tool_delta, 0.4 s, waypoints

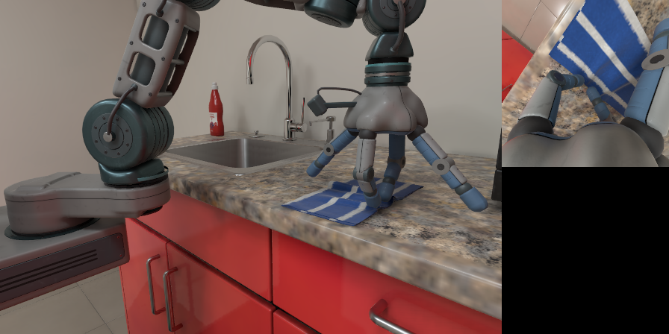R 190 158 469, 0 100 0, 74 0 68, 13, tips 0 -16 158, 124 0 138, 0 16 158, -124 0 138. Camera 1096, -1 23 97, 100 3 0

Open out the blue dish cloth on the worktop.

R500500511500500500499t500500500i500500500m500499500r500500501
